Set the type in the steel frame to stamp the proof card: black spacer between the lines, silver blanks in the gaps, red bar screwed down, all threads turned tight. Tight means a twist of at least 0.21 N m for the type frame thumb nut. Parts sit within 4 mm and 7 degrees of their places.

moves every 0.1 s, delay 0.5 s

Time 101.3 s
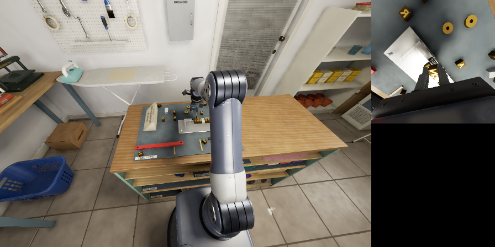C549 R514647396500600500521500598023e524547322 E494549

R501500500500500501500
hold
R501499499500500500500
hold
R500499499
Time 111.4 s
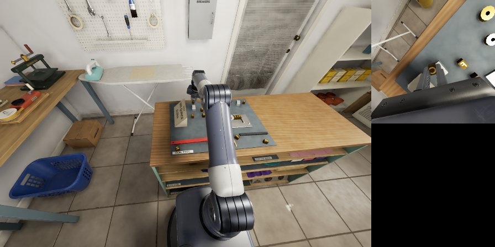C549 R517649433493598520593514465017e527567340 E494549

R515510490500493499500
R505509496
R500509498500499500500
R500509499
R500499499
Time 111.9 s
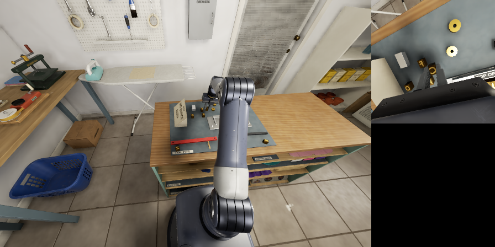C549 R539653418489598516599511503017e539558333 E494549

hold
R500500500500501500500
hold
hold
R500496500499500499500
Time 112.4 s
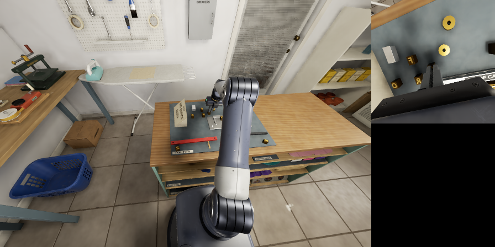C549 R544656416488598516599510510005e541558333 E494549

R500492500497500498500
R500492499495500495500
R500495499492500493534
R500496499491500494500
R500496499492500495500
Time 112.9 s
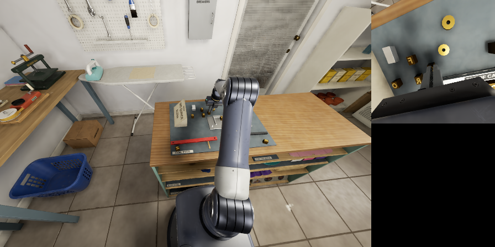C549 R544656416489598515599510509004e541558333 E494549

R501497499496500496500
R501499499
hold
hold
hold
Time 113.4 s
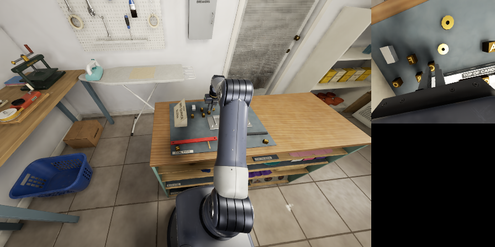C549 R543653416497600503600503508016e539561336 E494549

R500499499500494501500
R499499499500486500500
R499499499500475500500
R498498499500465500500
R499498498500457500500
R498498498500453500500
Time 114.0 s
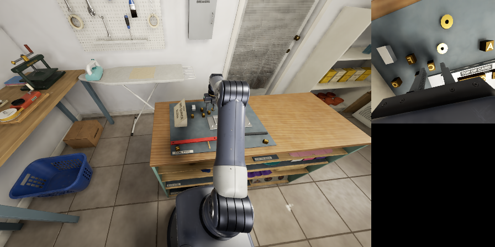C549 R544653416500600500600500508038e538563337 E494549

R498498498500451500500
R498498499500452500500
R499499499500455500500
R499499498500459500500
R499499498500471500500
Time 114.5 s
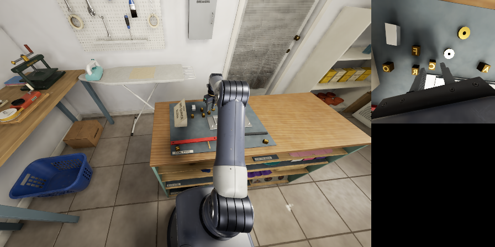C549 R543652416500600500582500557038e537563337 E494549

R499499499500481500500
R499502499500490500500
R500505499
hold
hold
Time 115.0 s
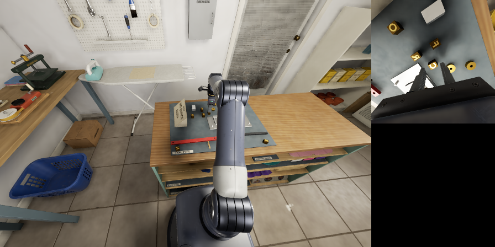C549 R542652415500600499511501599038e537562337 E494549

hold
R501505499501501500497
R501510498
R501512498
R501510499
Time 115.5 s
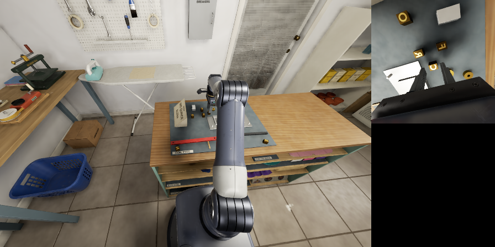C549 R542653415500600499492501600038e537563337 E494549

R501506499
hold
R500499499
R500499499500500500476
hold
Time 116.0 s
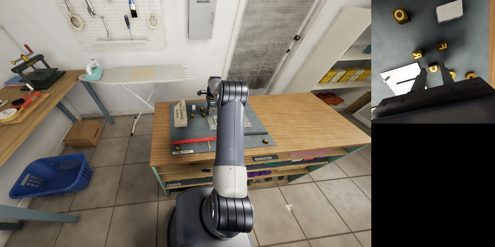C549 R542657415500600500493500600035e537563338 E494549

hold
hold
hold
hold
R501492499
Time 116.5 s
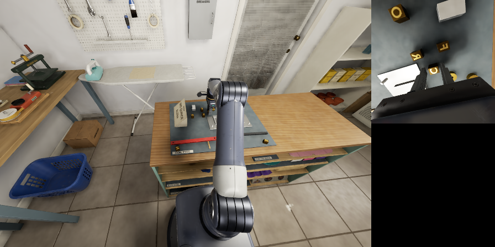C549 R542659415500600500493500600033e537564338 E494549

R503484497
R511476487500499500500
R521476476
R528481470500499500500
R529490468500498500500
R523496474
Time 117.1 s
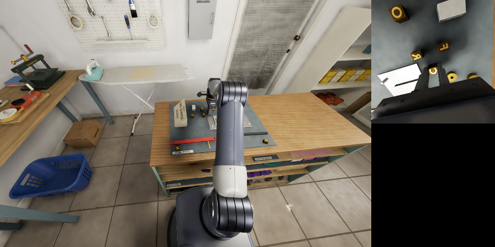C549 R542658415500600500493500600023e537564338 E494549

R516498482
R507501492
R502504497
R500504499
hold
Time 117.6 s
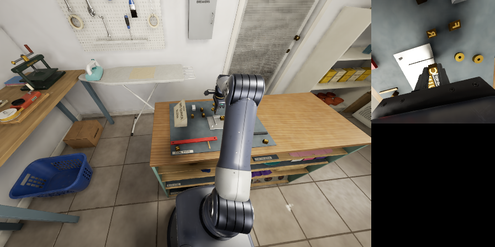C549 R553648403500600500491500600023e542552328 E494549

hold
hold
R501504498
R501509497499500501500
R502512497
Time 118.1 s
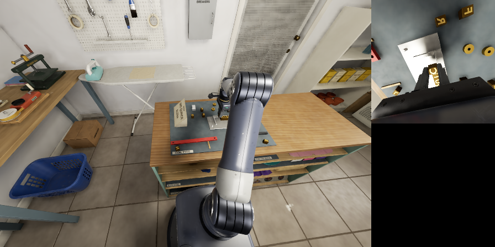C549 R557649399500600500491500600023e543550325 E494549

R502513499
R501511501
R500507502
R501503501
R501501500
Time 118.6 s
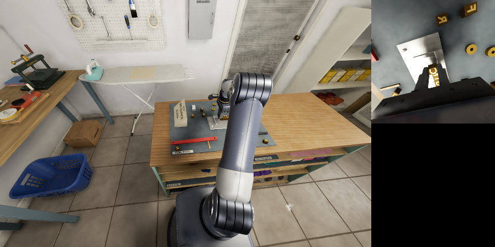C549 R557652398499600499491501600023e544551326 E494549

hold
hold
R500499499
hold
hold
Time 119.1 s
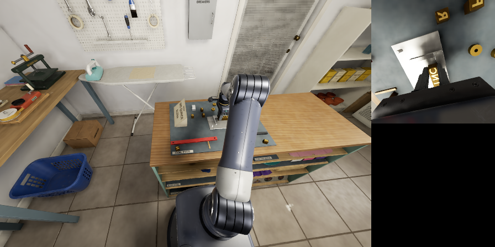C549 R557656399499600499491501600023e545553329 E494549

hold
R500499499500500500510
R500499499500500500505
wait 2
R501497500
R501492500
R502486498500505500500
R507482494500516500500
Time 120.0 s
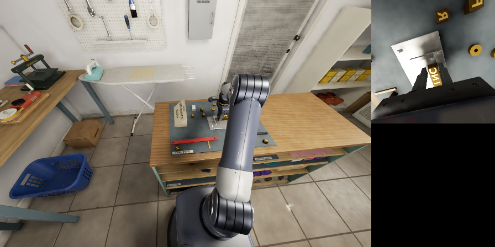C549 R557656399499600499491501600028e544553328 E494549

R513483490500529499500
R518490486500541499500
R520496484500547500510
R520499483500549500500
R521499482500551500500
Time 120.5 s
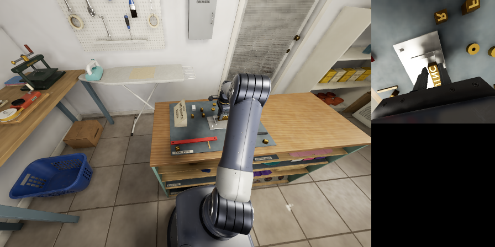C549 R558654399499600499493501600028e544552327 E494549

R521499483500550500500
R521498484500549500500
R521498483500550500500
R521499483500550500500
R520499483499550499500
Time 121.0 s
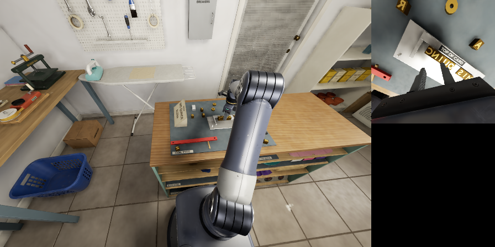C549 R567649392500600499563501578038e548547321 E494549

R520498483499550499500
R521499483500549500500
R521499483500550500500
R520499483500550500500
R521500483500551500500
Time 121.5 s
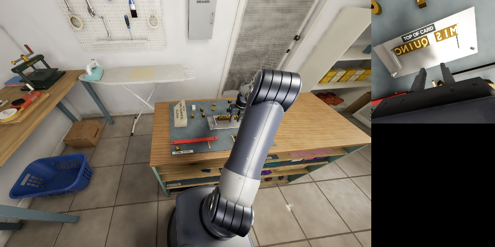C549 R578649383499600500600501494038e553545316 E494549

R521500484500549500500
R521501483500550499500
R520501483500550499500
R520500484500549500500
R521501483500550500500
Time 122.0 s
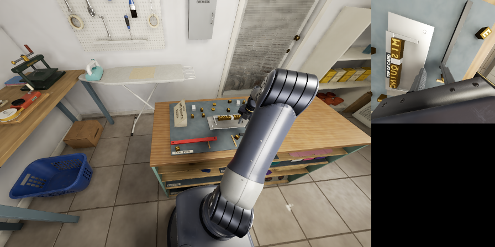C549 R589648374499600499554500416038e557543311 E494549

R521501483500550500500
R520502483500551500500
R520502483500551500500
R521503483500550500500
R520503484500548500500
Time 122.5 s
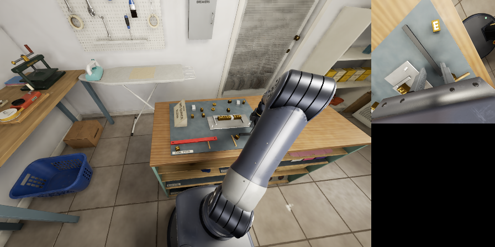C549 R600649365500600500465500406038e562542307 E494549

R519503485499545500500
R515502488499538500500
R510502492500527499500
R506503495500516499500
R502505497
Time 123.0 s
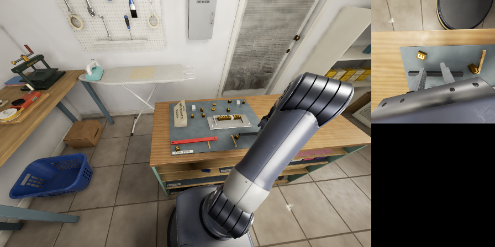C549 R611650356499600500404499473038e567542304 E494549

R500505499500501500500
hold
hold
hold
hold
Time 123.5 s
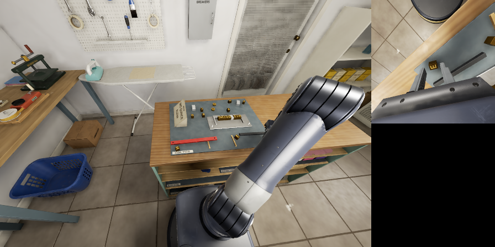C549 R619652351499600500406500533038e570543302 E494549

hold
R499500500
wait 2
R499504501
R499509501
R499511501
R500510500
R500505500
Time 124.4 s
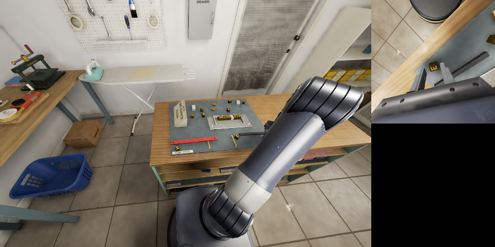C549 R619653350499600500406500534038e571544303 E494549

hold
hold
R499500499500500500473
hold
R500499500
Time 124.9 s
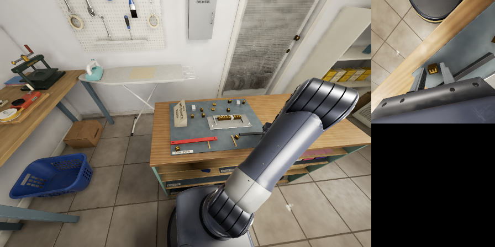C549 R618658351499600499406500534038e572545304 E494549

R500499500
hold
hold
hold
hold
R499493500500499500500
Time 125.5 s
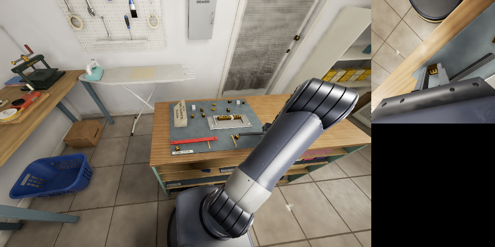C549 R618658351499600499406500534024e573546305 E494549

R497487501500494500500
R491486505500481500500
R485489510500468500500
R480492513500458500500
R478494514500454500500
R477494515500451500500
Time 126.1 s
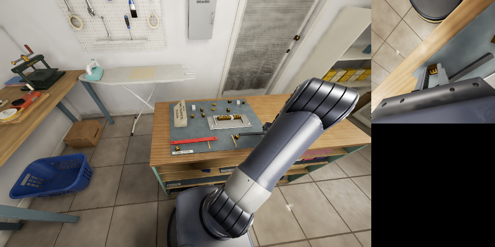C549 R618656351499600499405500533023e572545304 E494549

R477493515500450501500
R477494515500450501500
R478495515501451500500
R478495514501452500500
R477495514500451501500
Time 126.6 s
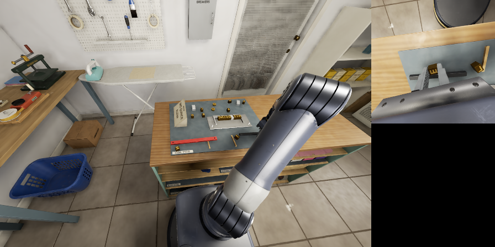C549 R609652357500600499406500465023e567543305 E494549

R477495515500450501500
R478496515500451500500
R478496514500452500500
R478496514500452500500
R478497514501451501500
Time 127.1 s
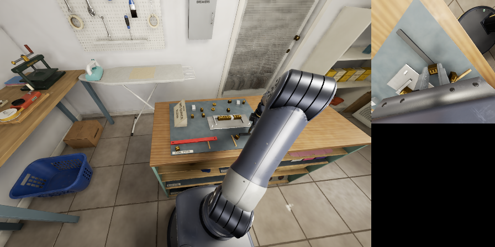C549 R597649366500600499471499404023e561542307 E494549

R478497514501452501500
R477498514500451500500
R477499514500451500500
R478499515500451500500
R478498515500451500500
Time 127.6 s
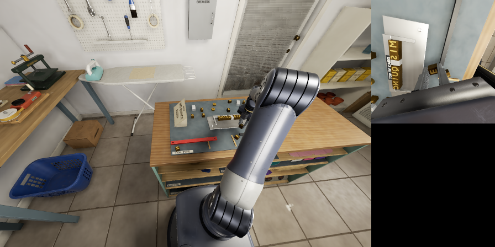C549 R585647374500600499559499419023e555542311 E494549

R477498514501450500500
R478499514501452500500
R478500514500452500500
R478500514500451500500
R478500514500450500500
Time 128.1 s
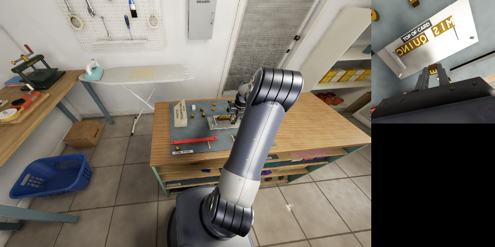C549 R573647383500600499600500499023e550543315 E494549

R479500514500452500500
R480500513500455500500
R483500511501461501500
R487501508501472501500
R492502505500482500500
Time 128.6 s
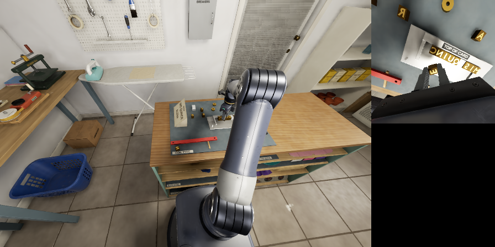C549 R561647391500600499562501578023e545545319 E494549

R496503501500491500500
R499504500
hold
hold
hold
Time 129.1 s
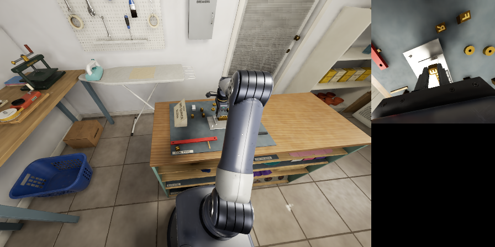C549 R552648397500600500497500600023e541548323 E494549

hold
hold
R501499498
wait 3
R501503499500499499500
R502507499
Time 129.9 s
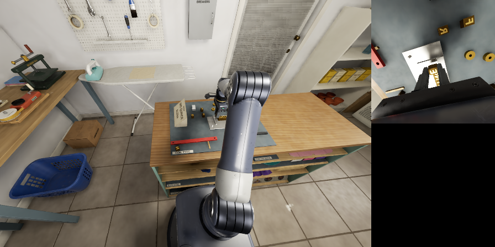C549 R551649398499600500492500600023e541549325 E494549

R503509499
R503508499
R502507499
R501507500
R500506501
R500505502
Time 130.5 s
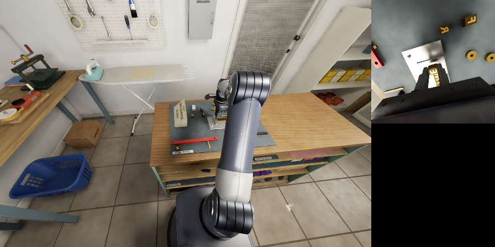C549 R552651397500600499491501600023e541549325 E494549

R500503501
R500501500
hold
hold
R500500499500500500510
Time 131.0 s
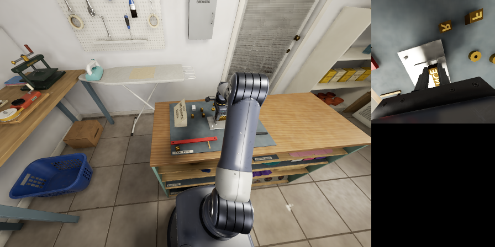C549 R553655398500600499491501600023e542551327 E494549

R500500499500500500505
hold
hold
R501495499
R501488499
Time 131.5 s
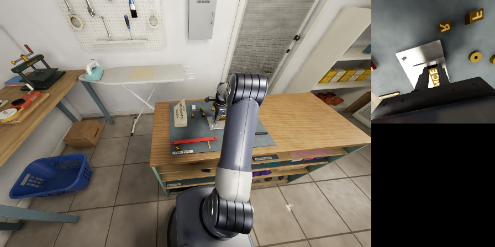C549 R553656398500600499491501600023e542552328 E494549

R509484495
R524485488
R538488482500501500500
R546492478
R549494476
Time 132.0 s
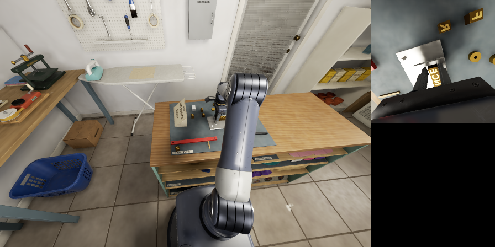C549 R553655398500600499491501600028e542552327 E494549

R550496475
R550497476500501500500
R550499476
R550501476
R549503476
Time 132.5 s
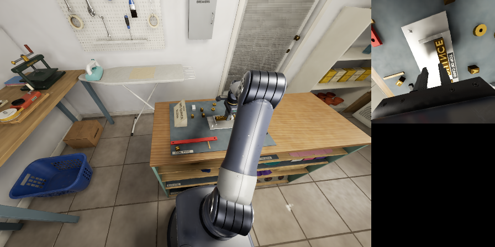C549 R570649390500600499492501600028e548547321 E494549

R547504477500501500500
R543505479
R536505482
R525505488
R513504493
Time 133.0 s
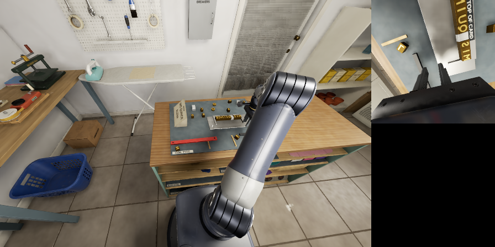C549 R597649377500600500493500600028e560546315 E494549

R504505497
R500505499
hold
hold
hold
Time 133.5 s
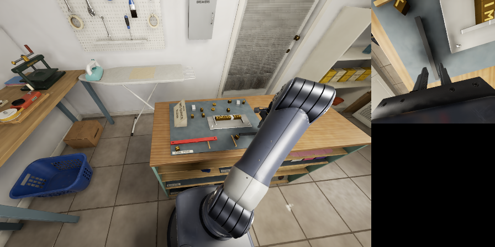C549 R615652368499600500494500600028e570549312 E494549

hold
hold
R499499500
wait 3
R500504499
R499508499
R499512499
R499514500
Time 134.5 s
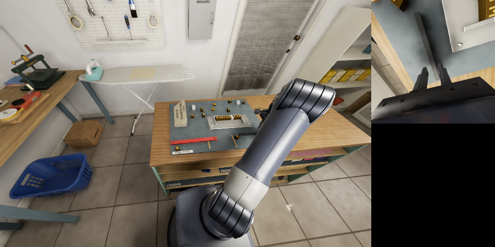C549 R616653368499600500494500600028e571549312 E494549

R500513500500501500500
R500509500
R500505499
hold
hold
R500499500500500500472
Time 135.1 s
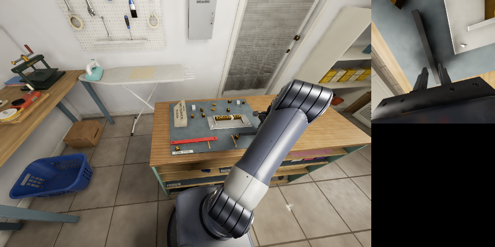C549 R616658368499600500494500600028e572551314 E494549

hold
R499499499
R499499499
hold
hold
